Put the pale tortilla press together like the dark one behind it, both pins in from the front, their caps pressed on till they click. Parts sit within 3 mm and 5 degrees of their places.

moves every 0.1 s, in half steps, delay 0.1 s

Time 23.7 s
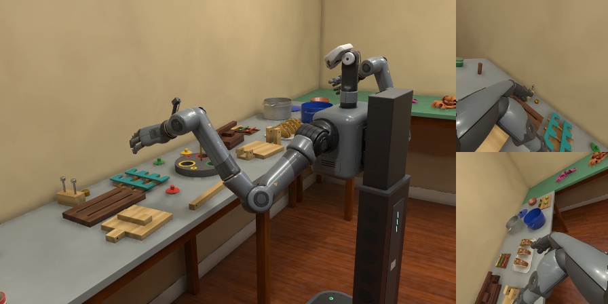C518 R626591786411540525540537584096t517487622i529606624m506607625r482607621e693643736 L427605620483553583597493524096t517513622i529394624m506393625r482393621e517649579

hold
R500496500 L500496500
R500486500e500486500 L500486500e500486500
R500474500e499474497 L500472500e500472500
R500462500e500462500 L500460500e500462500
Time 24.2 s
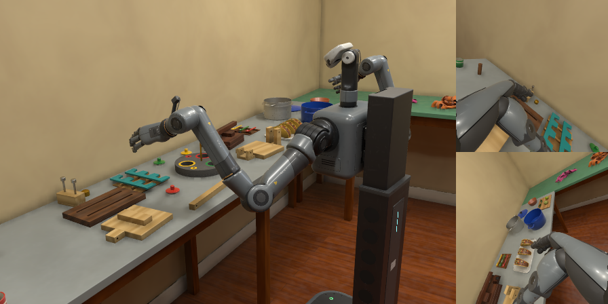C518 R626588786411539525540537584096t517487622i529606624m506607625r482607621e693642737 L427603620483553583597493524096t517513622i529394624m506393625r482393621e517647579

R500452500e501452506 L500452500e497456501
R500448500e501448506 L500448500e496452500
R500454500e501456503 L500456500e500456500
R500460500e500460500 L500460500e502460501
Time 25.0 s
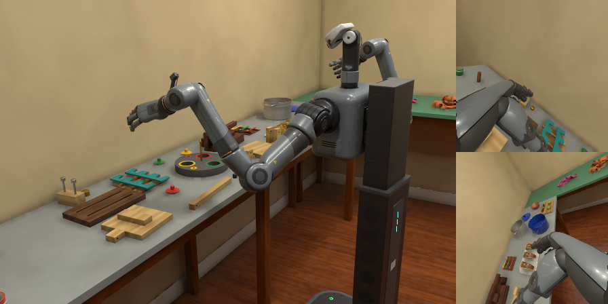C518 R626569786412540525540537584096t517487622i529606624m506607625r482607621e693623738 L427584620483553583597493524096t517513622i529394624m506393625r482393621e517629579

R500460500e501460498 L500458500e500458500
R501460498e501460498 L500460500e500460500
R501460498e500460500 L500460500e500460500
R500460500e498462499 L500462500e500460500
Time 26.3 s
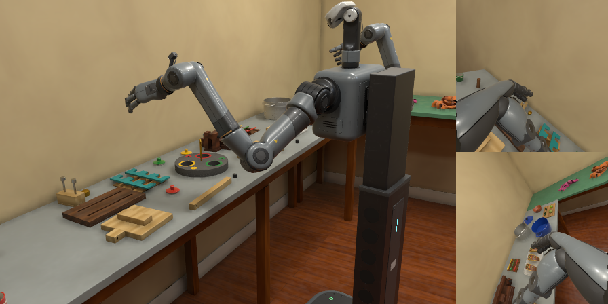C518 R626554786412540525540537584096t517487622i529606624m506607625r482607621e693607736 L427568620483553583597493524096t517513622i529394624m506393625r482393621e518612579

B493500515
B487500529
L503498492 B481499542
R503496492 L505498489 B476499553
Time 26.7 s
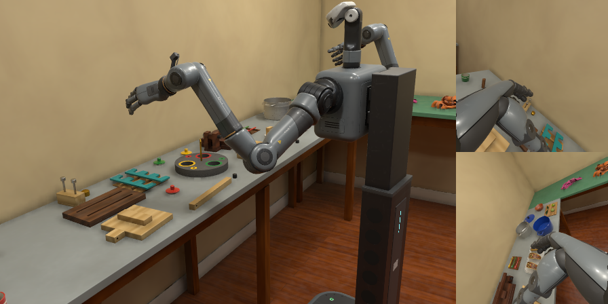C518 R622554785411540521537537585096t517487622i529606623m506607625r482607621e691607737 L429568612480553582596493528096t517513622i529394624m506393625r482393621e522612574

L505498492 B472498561
R501498498 B469498567
L503498499 B466498572
B465497575
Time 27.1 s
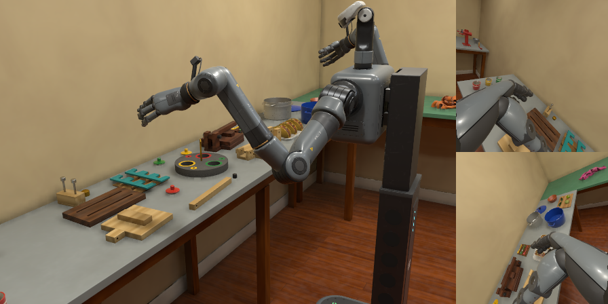C518 R606554775408540505521537591096t517487622i529606623m506607625r482607621e683607742 L448568570466553578589493544096t517513622i529394623m506393625r482393621e546612550

R502500501 B464497578
B465497576
B466498570
B468498565
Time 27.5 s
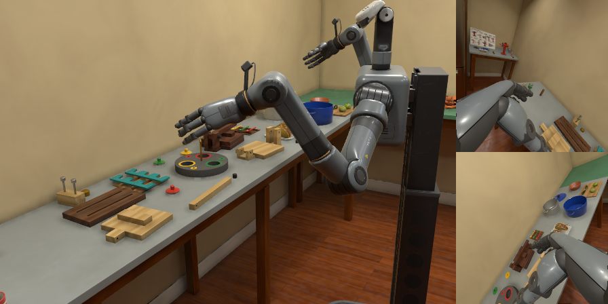C518 R588554759410540483499537593096t517487622i529606623m506607625r482607621e671606745 L482568523449553568577493564096t517513622i529394623m506393625r482393621e582612527

B471498560
B476498553
R500500500 B481499540
R499500502 L494500501 B487499526
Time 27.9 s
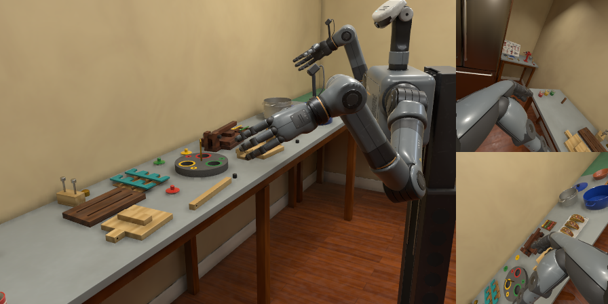C518 R578554745414539467482537591096t517487622i529606623m506607625r482607621e661606746 L518568493437553557564493577096t517513622i529394623m506393625r482393621e614612515

L492500505 B492499515
R497502505 L491500506 B499499505
B509499497
B521499490
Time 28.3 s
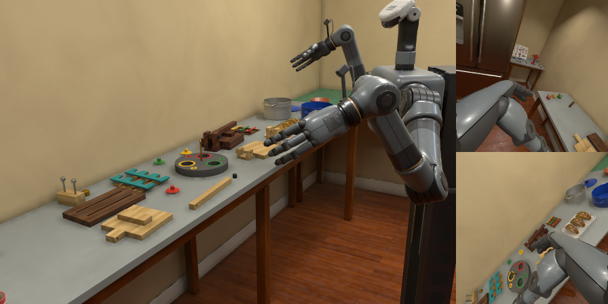C518 R576554740416539463477537590096t517487622i529606623m506607625r482607621e659606745 L528568486434553554560493580096t517513622i529394623m506393625r482393621e624612512

B532499486
R487504501 B542499482
B551499477
R493502503 L492502505 B557498472
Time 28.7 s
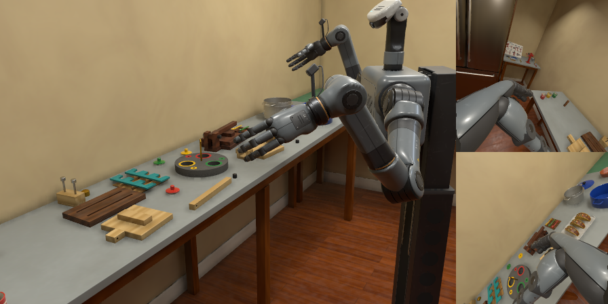C518 R570553745414539467482537591096t517487622i529606623m506607625r482607621e652607746 L509568493437553557563493577096t517513622i529394623m506393625r482393621e605612515

B562498468
B565498467
R499502502 B566498468
B564498467
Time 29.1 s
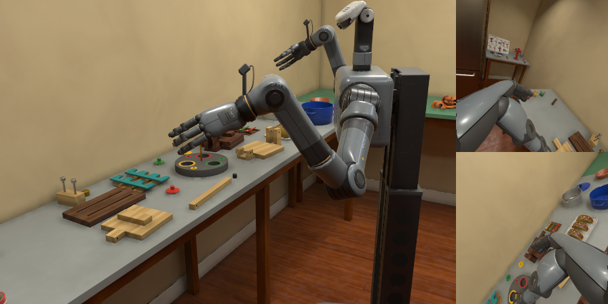C518 R555554756411539475491537592096t517487622i529606623m506607625r482607621e637607749 L470568511443553563571493571096t517513622i529394623m506393625r482393621e569612523

B561498468
B553498472
B545499477
B536499482
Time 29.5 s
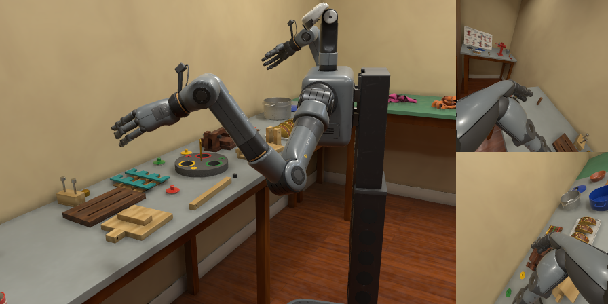C518 R540554768410540484500537593096t517487622i529606623m506607625r482607621e623607753 L432569533449553568577493563096t517513622i529394623m506393625r482393621e533612535

L510496495 B526500488
B514500493
hold
hold
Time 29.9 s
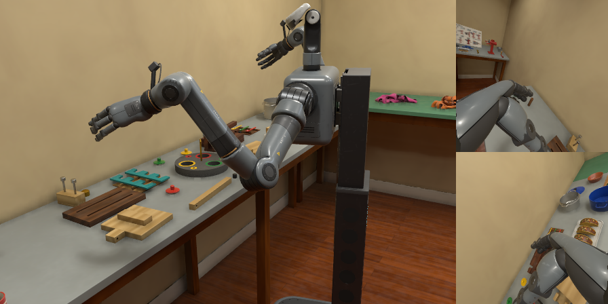C518 R534554774409540487503537593096t517487622i529606623m506607625r482607621e616607755 L417568543452553570579493560096t517513622i529394623m506393625r482393621e517612541

hold
hold
hold
hold
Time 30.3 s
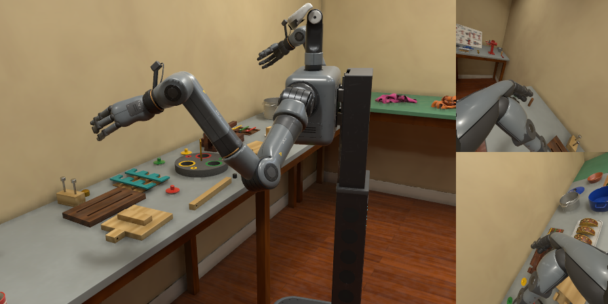C518 R536554773409539488503537593096t517487622i529606623m506607625r482607621e617607755 L419568542452553570579493560096t517513622i529394623m506393625r482393621e518612541

hold
hold
hold
hold
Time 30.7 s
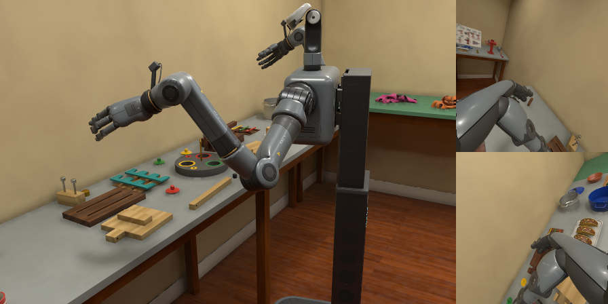C518 R535554774409540488504537593096t517487622i529606623m506607625r482607621e617607755 L418568543452553570580493560096t517513622i529394623m506393625r482393621e517612541

hold
Rr501494501
Rr503467498
Rr505439475
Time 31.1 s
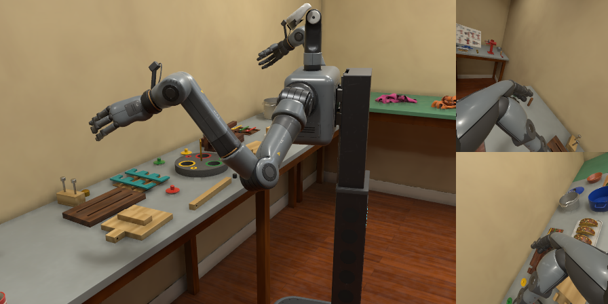C518 R535554774409540488504537593096t517487622i529606623m506607625r482606621e617607755 L418568543452553570580493560096t517513622i529394623m506393625r482393621e517612541

Rr504445454
Rr502469451
Rr500491472
Rr500498491
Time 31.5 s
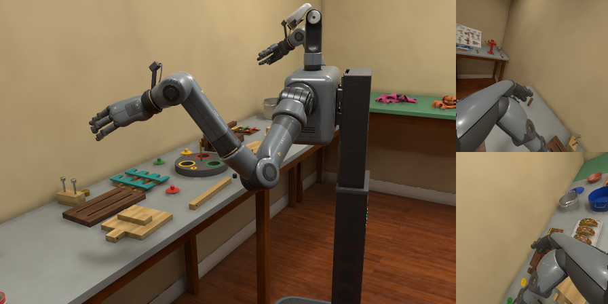C518 R536554774409539488504537593096t517487622i529606623m506607625r487542580e617607755 L418568543452553570580493560096t517513622i529394623m506393625r482393621e517612541

Rr500500495
R501502506495502504500t500505501i500496501m500495500
R504510517487506513500e517514480
R505518529480512523500t500505502i500496501m500495500e523528467
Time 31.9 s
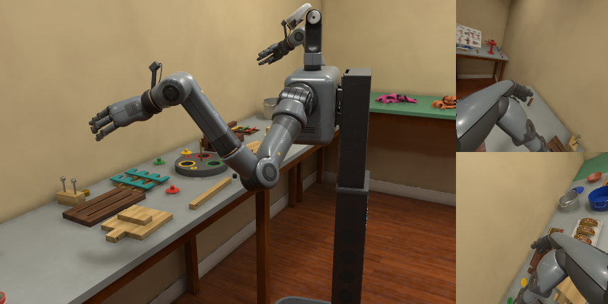C518 R536554774408538488504538592096t517488622i529605624m506606625r487540568e617607755 L418568543452553570580493560096t517513622i529394623m506393625r482393621e517612541

R508524539473516530500t500507502i500496501m500498500r500500499
R507526545466518535500t500501501i500499500
R504526545465520537500t500503501i500497501m500498500
R502528544465520537500t500508502i500496501m500494501r500500497
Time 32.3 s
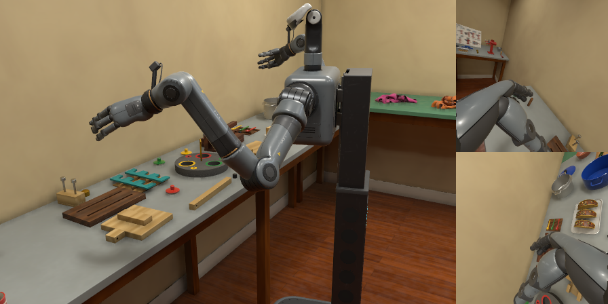C518 R537558782402516492503557582090t517494624i528600625m506602625r487541566e618616747 L418568543452553570580493560096t517513622i529394623m506393625r482393621e517612541

R504528543466520535500t500513502i500493501m500492500
R504526543467518536500t500496499i500502499m500502500r500500501
R504528543466518538500
R502528542466518538500e456542462
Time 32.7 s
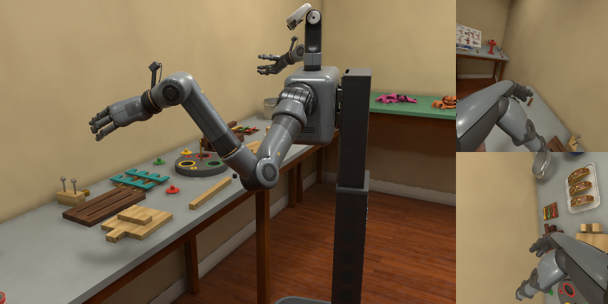C518 R537562792401489506495576565076t517503626i528595626m506596625r487541564e613627739 L418568543452553570580493560096t517513622i529394623m506393625r482393621e517612541

R499528542466516538500
R497526541466516538500i500501500
R497526538468516539500
R496526536468516539500
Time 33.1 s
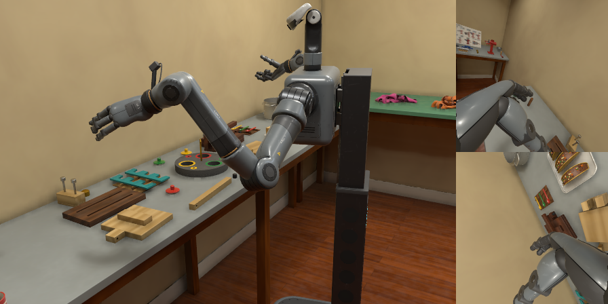C518 R538567802410465524478587545092t517493624i529600625m506601625r487541567e603635731 L418568543452553570580493560096t517513622i529394623m506393625r482393621e517612541

R496528533467514541500
R493526529467512541500e439522461
R489526524469512542500e436520459
R488526519470512543500e439518454
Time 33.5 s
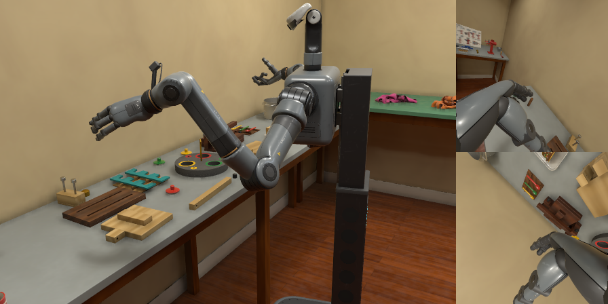C518 R538572810426448543456585527092t517492624i529601625m506601625r487541567e592640723 L418568543452553570580493560096t517513622i529394623m506393625r482393621e517612541

R487526513470512543500e441514451
R486524507470510543500e440508449
R485524505470510543500e444504450
R483522504470510543500e468504453
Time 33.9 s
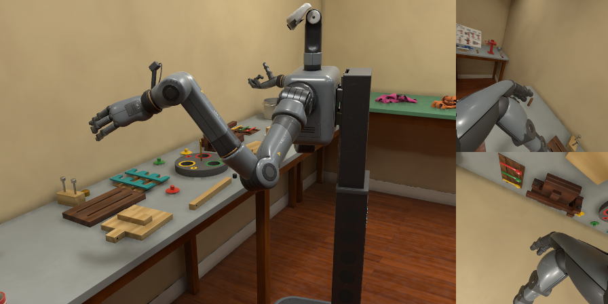C518 R536577814449440562431572513092t517492624i529601625m506601625r487541567e579643713 L418568543452553570580493560096t517513622i529394623m506393625r482393621e517612541

R483520504470510543500e493504460
R484520502470508543500e503504466
R486518500470506543500e504504472
R484516499470506543500e503502476
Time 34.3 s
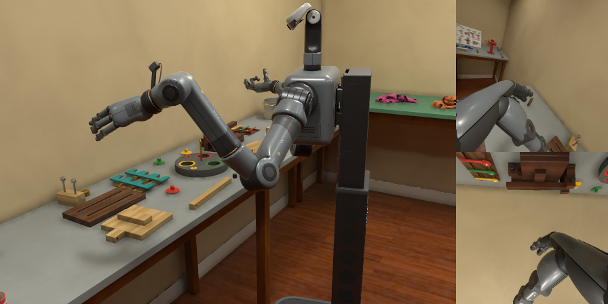C518 R533582816473443578412548505092t517492624i529601625m506601625r487541567e575644704 L418568543452553570580493560096t517513622i529394623m506393625r482393621e517612541

R482516498469506542500e500500478
R482516498469506542500e497500479
R486514496472506544500e497500479
R491514492474506548500e502500475
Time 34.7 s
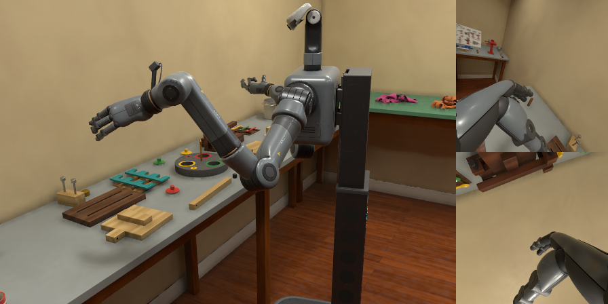C518 R530586816493458590402518501092t517492624i529601625m506601625r487541567e575644699 L418568543452553570580493560096t517513622i529394623m506393625r482393621e517612541

R498514489479506548500e512500474
R501510484483504549500e532502480
R505504482489504550500e579506506
R510504480494508551500e647500549
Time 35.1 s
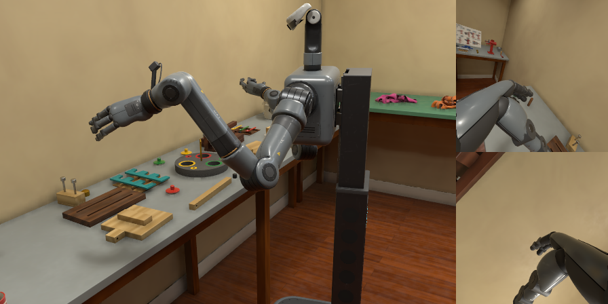C518 R530590813509474596402482504092t517492624i529601625m506601625r487541567e578644694 L418568543452553570580493560096t517513622i529394623m506393625r482393621e517612541

R515514476496510550500
R517520478498508544500e615478555
R509504487e551486528
R500500496e513496509
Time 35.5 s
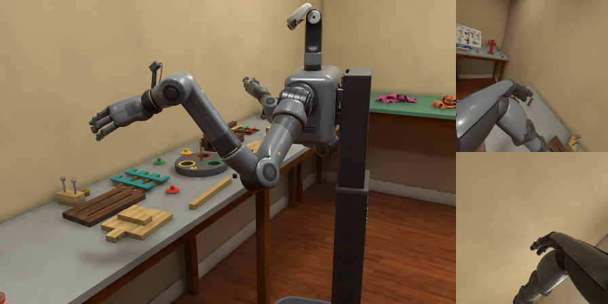C518 R533593808522483596415448510092t517492624i529601625m506601625r487541567e605642704 L418568543452553570580493560096t517513622i529394623m506393625r482393621e517612541

R497500498502500501500
hold
hold
hold
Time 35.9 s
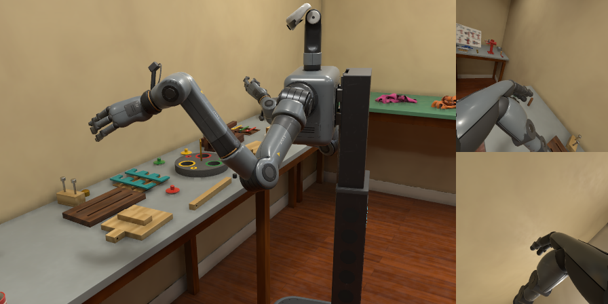C518 R532593808522483596417446510092t517492624i529601625m506601625r487541567e607642706 L418568543452553570580493560096t517513622i529394623m506393625r482393621e517612541

hold
R509502487500504522500e513496506
R516506472504508543500e525490516
R520510465507510552500e516492515
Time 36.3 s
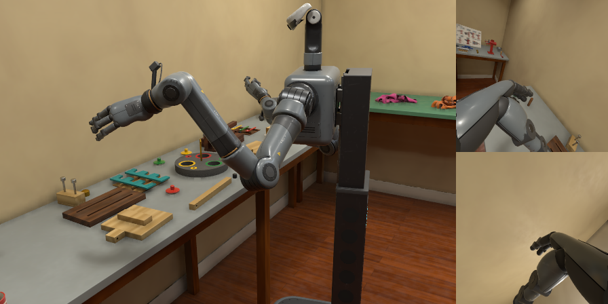C518 R534593807524485596420441511092t517492624i529601625m506601625r487541567e608641706 L418568543452553570580493560096t517513622i529394623m506393625r482393621e517612541

R522510466506512554500e501498510
R522508466504512553500e488504507
R519508467504510553500e482506505
R517510470501510553500e472508503
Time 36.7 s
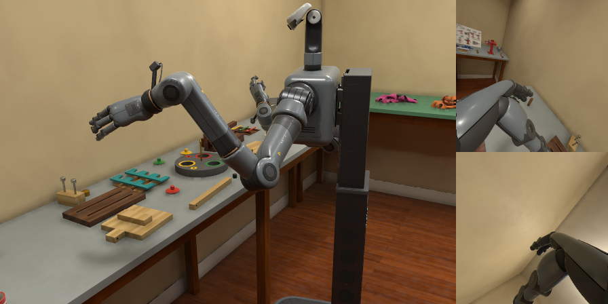C518 R539596799536493593450414513092t517492624i529601625m506601625r487541567e610641709 L418568543452553570580493560096t517513622i529394623m506393625r482393621e517612541

R515508476496512554500e465508506
R514510483490512553500e463506514
R510510488486510551500e461506516
R507510493482508550500e456508510
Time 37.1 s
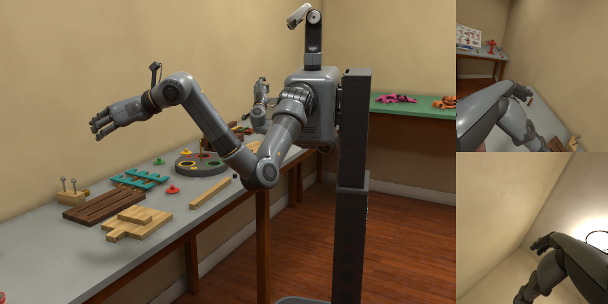C518 R542599794542511590488402518092t517492624i529601625m506601625r487541567e604642710 L418568543452553570580493560096t517513622i529394623m506393625r482393621e517612541

R505508496479508548500e454506513
R502508504474506548500e454502523
R501510510471504545500e451500521
R500512514467504543500e452498519
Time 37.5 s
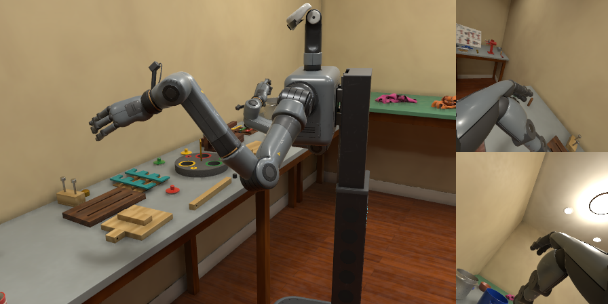C518 R544602793538540584524409532092t517492624i529601625m506601625r487541567e595643714 L418568543452553570580493560096t517513622i529394623m506393625r482393621e517612541

R499510516467504541500e448498514
R501510517467504543500e438500503
R503516514472508544500
R508518510475516543500
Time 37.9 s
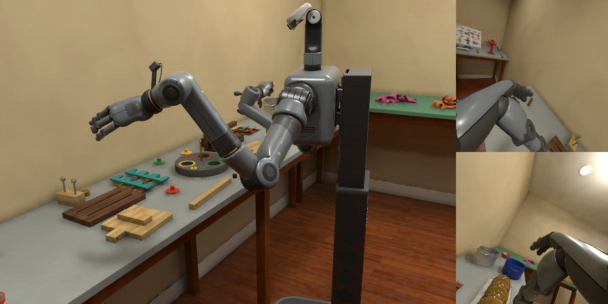C518 R543606796522568569552431551092t517492624i529601625m506601625r487541567e583643716 L418568543452553570580493560096t517513622i529394623m506393625r482393621e517612541

R512520508477522543500
R516522505483526541500
R519524503487532539500e443490485
R521524501488536537500e444488488
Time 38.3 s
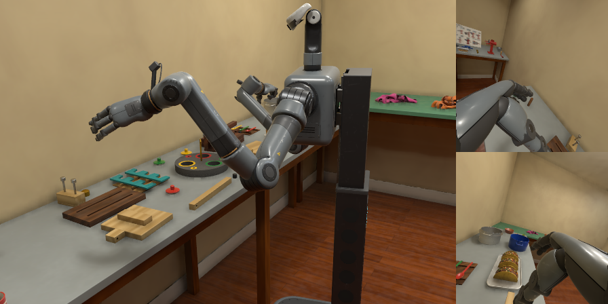C518 R545610797506584555577461550092t517492624i529601625m506601625r487541567e570642714 L418568543452553570580493560096t517513622i529394623m506393625r482393621e517612541

R519526503490540534500
R517526504491542530500
R513528506490544527500
R511528509489546524500e445474505
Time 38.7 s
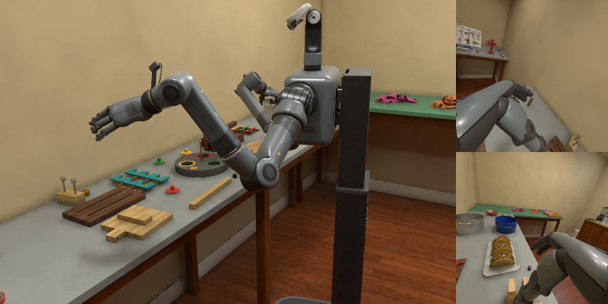C518 R549616798498588547596488527092t517492624i529601625m506601625r487541567e559639713 L418568543452553570580493560096t517513622i529394623m506393625r482393621e517612541

R510528511490546522500e429464500
R507530512489548517500e425456499
R505530510490550512500e425450506
R503532514488550507500e432444513
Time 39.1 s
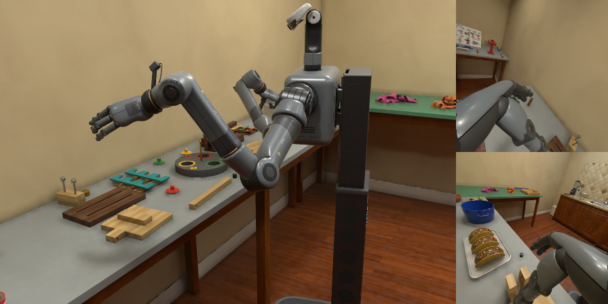C518 R551622800499591541600505492092t517492624i529601625m506601625r487541567e545631713 L418568543452553570580493560096t517513622i529394623m506393625r482393621e517612541

R505532515488550504500e437440524
R505532515487550499500e444436531
R505534515486548496500e452434538
R503528514489540495500e466440538
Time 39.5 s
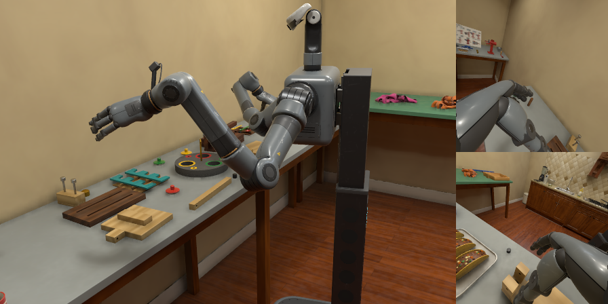C518 R552629802510595531589506454092t517492624i529601625m506601625r487541567e531619718 L418568543452553570580493560096t517513622i529394623m506393625r482393621e517612541

R501520510491528496500e478454531
R501510506494514498500e488474519
R502502501
hold
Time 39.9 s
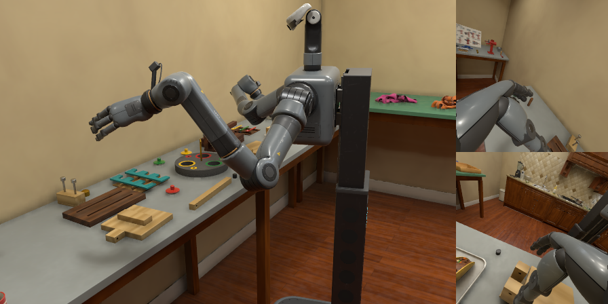C518 R553634804518596520576499435092t517492624i529601625m506601625r487541567e525609724 L418568543452553570580493560096t517513622i529394623m506393625r482393621e517612541

hold
R505524503503502499500e499498497
R508548505503504499500e496496495
R510564506502504501500e493492496
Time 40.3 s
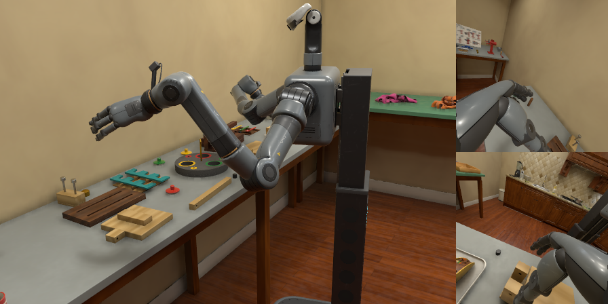C518 R554636804518596521576500435092t517492624i529601625m506601625r487541567e525608724 L418568543452553570580493560096t517513622i529394623m506393625r482393621e517612541

R512566508502504501500e493490500
R507552507e494490501
R504538505e499498502
R502518501
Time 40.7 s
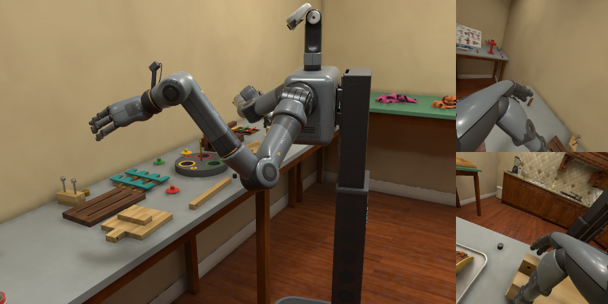C518 R556649806519596521574501433092t517492624i529601625m506601625r487541567e524606724 L418568543452553570580493560096t517513622i529394623m506393625r482393621e517612541

hold
R500500500
hold
R500500500t500503500i500497500m500498500
Rt500505500i500495500m500495500
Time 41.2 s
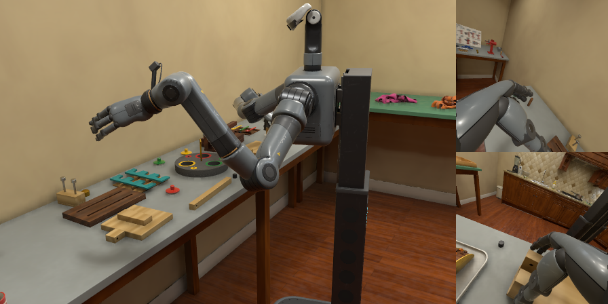C518 R556651806519596522574501433092t517493624i529601625m506601625r487541567e524607724 L418568543452553570580493560096t517513622i529394623m506393625r482393621e517612541

Rt500505500i500495500
Rt500504500i500496500m500495500
Rt500504500i500495500m500495500
Rt500504500m500495500
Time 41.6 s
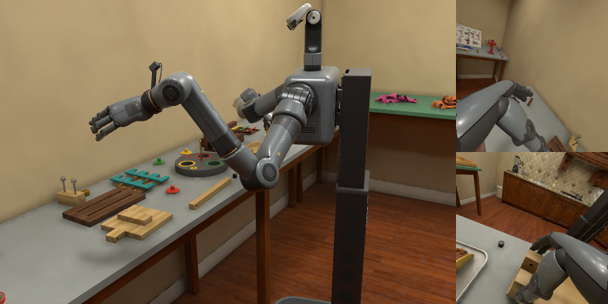C518 R556651806519596522574501433080t517499624i528594625m506596625r487541567e524607724 L418568543452553570580493560096t517513622i529394623m506393625r482393621e517612541

Rt500504500i500495500m500495500
Rt500504500i500495500m500495500
Rt500499500i500495500m500495500
Ri500495500m500495500
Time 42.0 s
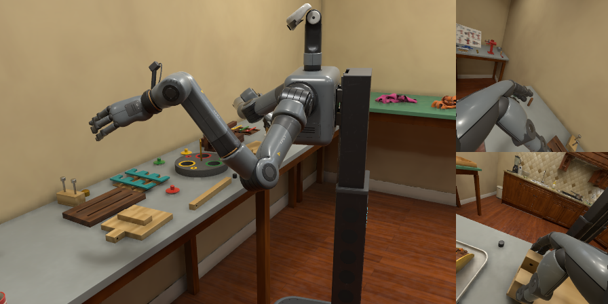C518 R556651806519596522574501433071t517502624i527588625m506589625r487541567e524607724 L418568543452553570580493560096t517513622i529394623m506393625r482393621e517612541

Ri500501500m500499500
Rt500512500i500496500m500496499r500500499
Rt501524500i499490500m500491499r500500497
Rt501532497i499485499m500486497
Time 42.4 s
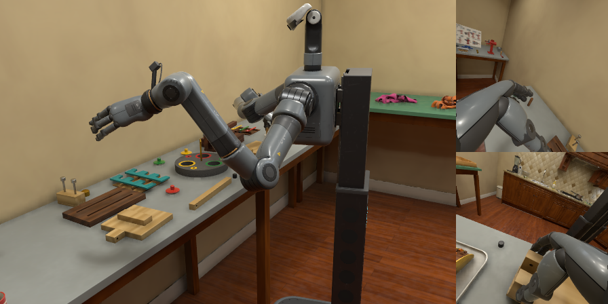C518 R556651806519596522574501433068t517502624i527587625m506587625r487541566e524607724 L418568543452553570580493560096t517513622i529394623m506393625r482393621e517612541

R503500499500498500500t501530498r500500497
R514498500500494500500t502530497i499484499m500484497r500500497
R528498501500488500500m500485498r500500497
R537498502501486498500t501531497r500500497
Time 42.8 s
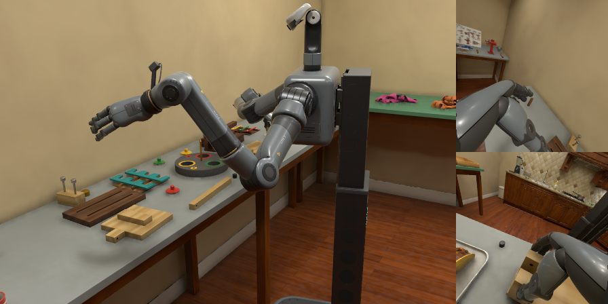C518 R557651806518596522576501435066t518503624i527586625m506586624r487541562e524607723 L418568543452553570580493560096t517513622i529394623m506393625r482393621e517612541

R536498504501486498500m500487498r500500497
R525498502
Rt498524499i499489500m500490499
Rt499508500i500496500m500497500r500500501
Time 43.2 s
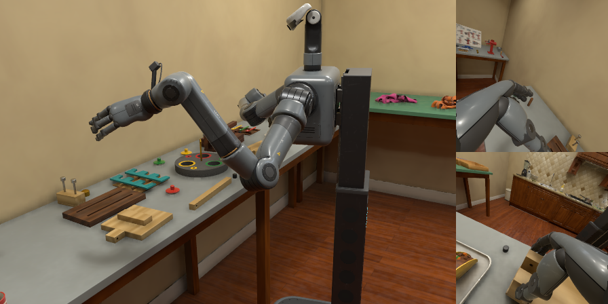C518 R563651807517596524580501440066t519503624i527586625m506585624r487541559e525610722 L418568543452553570580493560096t517513622i529394623m506393625r482393621e517612541

Rt500499500i500501500m500501500
Rt500499500i500501500m500501500
Rt500499500i500502500m500502500
R500498500t500499500i500503500m500502500
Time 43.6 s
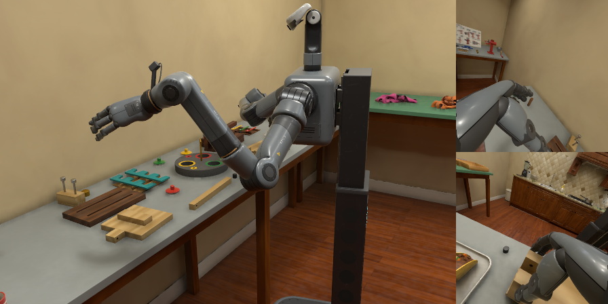C518 R563651807517596524580501440071t519500624i527587625m506587624r487541560e525610722 L418568543452553570580493560096t517513622i529394623m506393625r482393621e517612541

Rt500495500i501507500m500507500r500500501
Rt499489499i501512500m500514500r500500504
Rt499492499m500512500r500500505
Rt499497500r500500505
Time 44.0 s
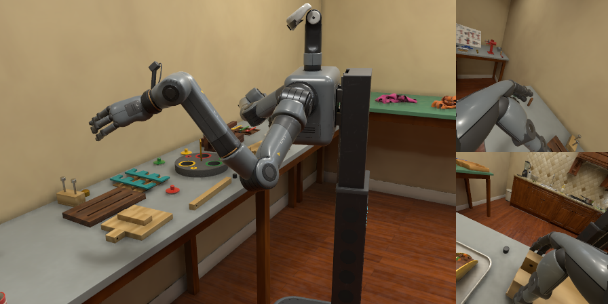C518 R563651807517596524580501441089t518492623i528598625m506597625r487541562e525610721 L418568543452553570580493560096t517513622i529394623m506393625r482393621e517612541

Rt499502501
hold
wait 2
Rt499505500i500495500m500495500
hold
